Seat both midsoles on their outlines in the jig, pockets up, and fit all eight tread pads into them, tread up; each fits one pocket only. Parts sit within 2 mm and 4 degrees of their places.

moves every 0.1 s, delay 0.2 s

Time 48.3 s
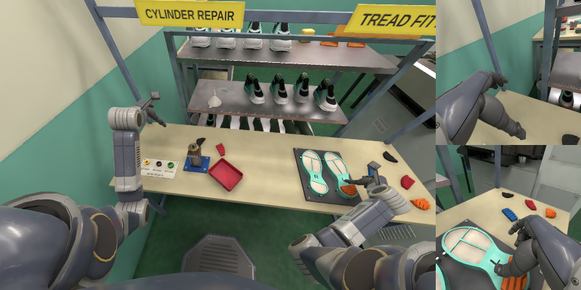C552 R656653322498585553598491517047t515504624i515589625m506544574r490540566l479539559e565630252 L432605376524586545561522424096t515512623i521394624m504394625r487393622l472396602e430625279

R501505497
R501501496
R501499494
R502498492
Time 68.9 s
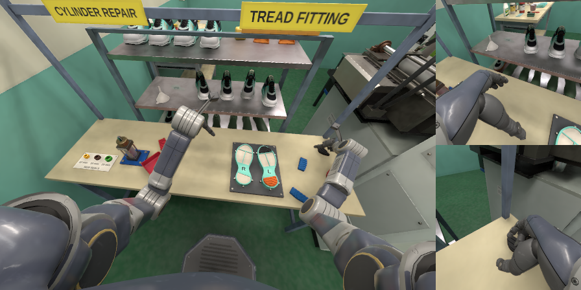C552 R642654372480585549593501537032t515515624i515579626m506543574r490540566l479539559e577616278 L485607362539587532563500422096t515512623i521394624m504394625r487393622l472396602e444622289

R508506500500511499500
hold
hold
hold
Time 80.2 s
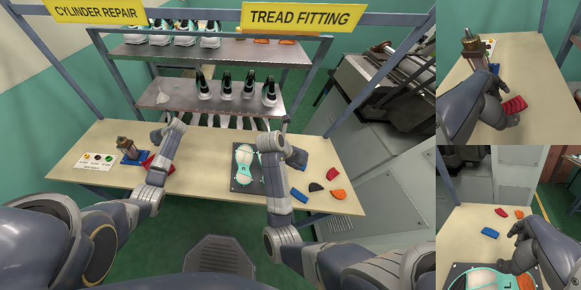C552 R575626339518586548594500466033t515514624i515580626m506543574r490540566l478539559e546629261 L419655386484585550595500531031t515485624i515421625m506456574r490460566l479461560e442619294

R474483512500482500500
R474483512500481500500 L500499498
R474483513500481500500
R474483513500481500500
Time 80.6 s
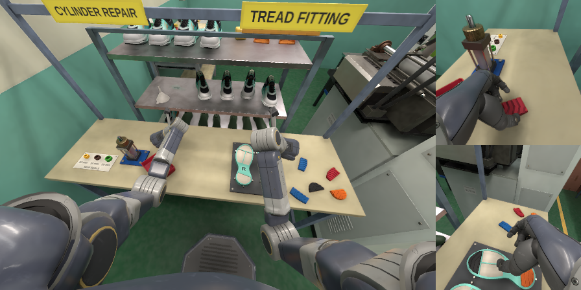C552 R564620345505586551600500491033t515514624i515580626m506543574r490540566l478539559e545628263 L417659387480585548592500540031t515485624i515421625m506456574r490460566l479461560e443617295

R474483513500481500500
R474482513500482500500e499493515
R477483511500482500500
R482486509500481501500
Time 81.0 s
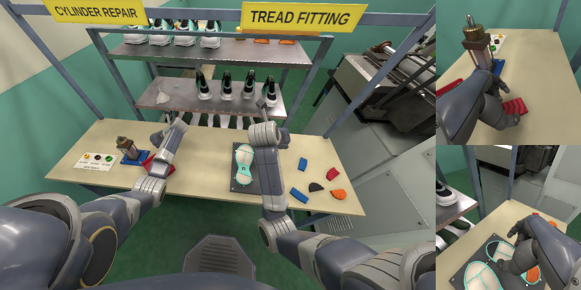C552 R550612352488586549597500523033t515514624i515580626m506543574r490540566l478539559e544625270 L417659387480585548592500540031t515485624i515421625m506456574r490460566l479461560e443617296

R489490505500485501500
R496495501
hold
hold
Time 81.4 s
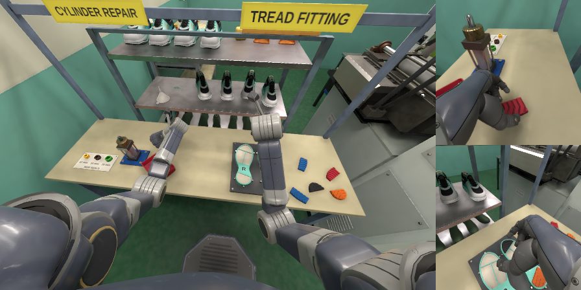C552 R542607355477587544589500545033t515514624i515580626m506543574r490540566l478539559e544623273 L417659387480585548592500540031t515485624i515421625m506456574r490460566l479461560e443617295

hold
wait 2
R502500498 L502498499
hold
R501499499
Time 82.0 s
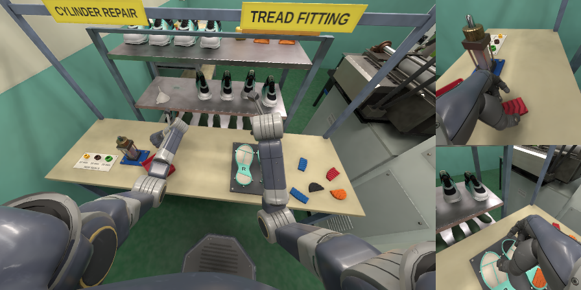C552 R542607355477587544589501545033t515514624i515580626m506543574r490540566l478539559e544623273 L417659387480585548592500540031t515485624i515421625m506456574r490460566l479461560e443617295

hold
hold
L501510498
L501519496
L501518497
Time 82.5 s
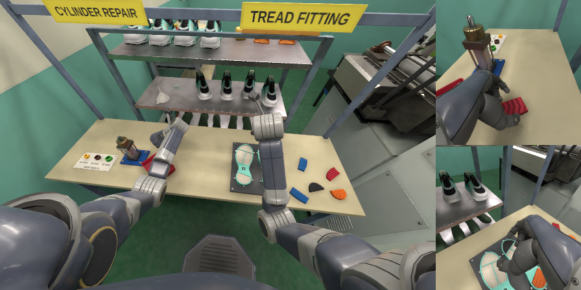C552 R543607355477587545589501545033t515514624i515580626m506543574r490540566l478539559e544623273 L417659387480585548592500540031t515485624i515421625m506456574r490460566l479461560e443617295

L501513498500500501500
hold
L501501499
L500501499
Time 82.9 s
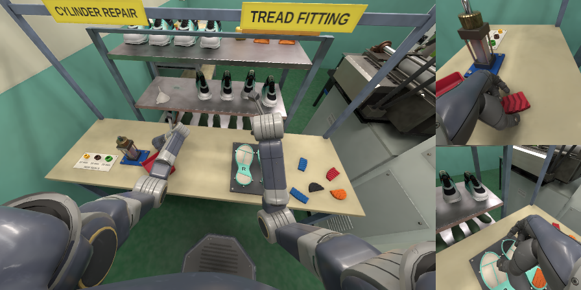C552 R542607355477587545589501545033t515514624i515580626m506543574r490540566l478539559e544623273 L418666386479585548592501540031t515485624i515421625m506456574r490460566l479461560e444618295

Lt499501500
Lt499496500i500504500
L500499499t499495500i500505500
L500498499i500505500
Lt500496500i500505500
